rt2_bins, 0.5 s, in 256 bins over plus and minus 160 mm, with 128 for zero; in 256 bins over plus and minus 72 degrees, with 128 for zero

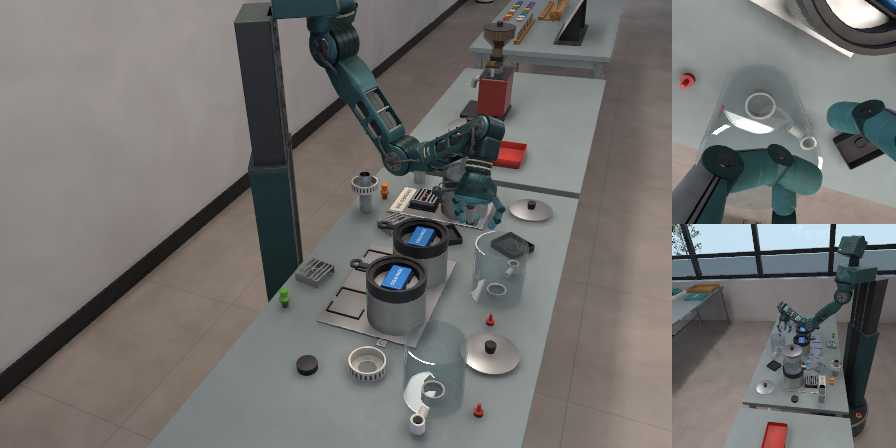R 400 -335 211, 7 11 -99, 48 87 13, 49, tips 0 16 128, 36 21 153, -36 21 153. Base. Camera 67 -1544 1008, -1 84 -54, 100 -3 -5

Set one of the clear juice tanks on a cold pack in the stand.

0 174 116 130 119 134 113 108 128 80 140 144 137 127 112 137 127 128 128 128
